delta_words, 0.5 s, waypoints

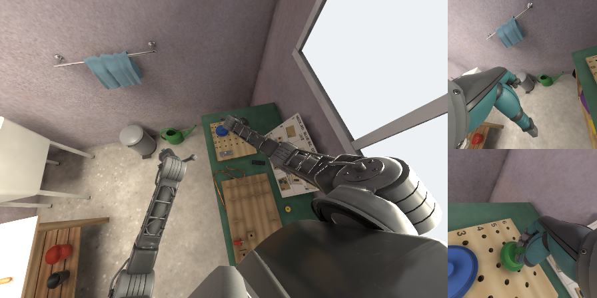R 114 896 496, 5 100 -4, 73 -1 68, 14, tips 15 30 124, 23 58 125, 7 59 125, -10 43 56. L -230 690 205, 0 100 0, 67 0 -74, 96, tips 15 12 123, 21 -106 124, 4 -106 125, -13 -107 122. Base. Camera 971, 0 93 36, 100 0 0

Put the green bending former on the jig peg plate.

R down 11 tipaway 0 close 14t502519494i498492497m499491496r500499501 L right 0 B500500500
